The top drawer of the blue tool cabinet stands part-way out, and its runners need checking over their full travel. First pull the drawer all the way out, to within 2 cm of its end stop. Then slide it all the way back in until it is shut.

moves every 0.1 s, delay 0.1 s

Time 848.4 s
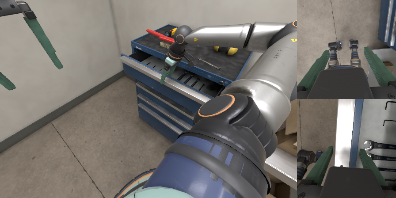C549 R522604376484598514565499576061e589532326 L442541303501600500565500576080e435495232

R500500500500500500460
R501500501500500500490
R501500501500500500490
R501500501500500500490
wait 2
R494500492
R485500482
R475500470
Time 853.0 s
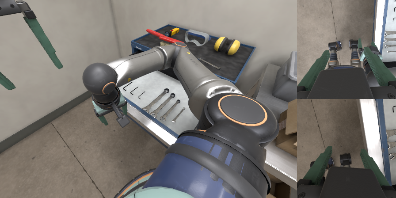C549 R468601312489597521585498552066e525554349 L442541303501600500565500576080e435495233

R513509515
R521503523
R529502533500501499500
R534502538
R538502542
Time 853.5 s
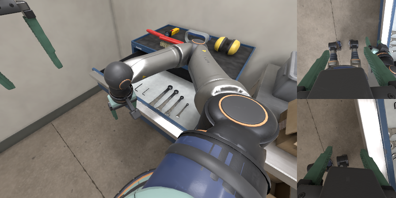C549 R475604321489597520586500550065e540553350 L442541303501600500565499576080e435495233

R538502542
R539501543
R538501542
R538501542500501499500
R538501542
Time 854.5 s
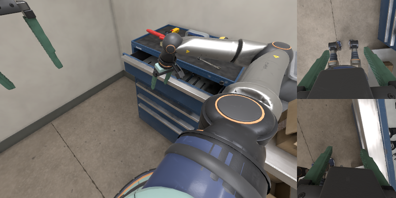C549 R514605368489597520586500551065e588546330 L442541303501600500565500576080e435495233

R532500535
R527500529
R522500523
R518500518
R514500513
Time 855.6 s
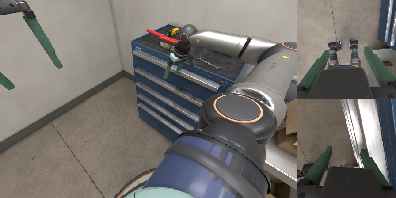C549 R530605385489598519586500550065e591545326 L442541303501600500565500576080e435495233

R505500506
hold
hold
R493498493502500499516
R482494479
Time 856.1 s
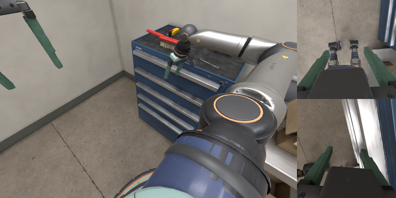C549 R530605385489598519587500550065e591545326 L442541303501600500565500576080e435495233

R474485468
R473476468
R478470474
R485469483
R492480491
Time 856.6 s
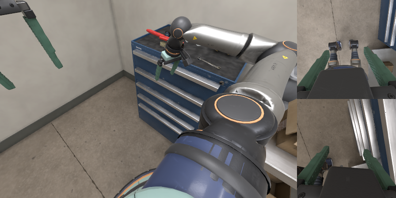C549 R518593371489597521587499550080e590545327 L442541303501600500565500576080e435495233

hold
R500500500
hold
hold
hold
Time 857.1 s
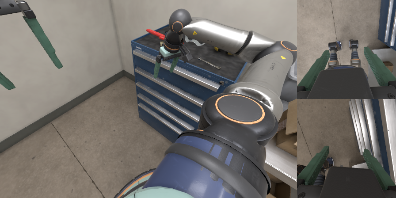C549 R517590369489597520586499550080e589545329 L442541303501600500565500576080e435495233

hold
hold
hold
hold
hold
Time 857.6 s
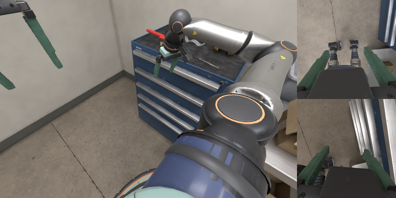C549 R517590369489597520586499550080e589545329 L442541303501600500565500576080e435495233

done
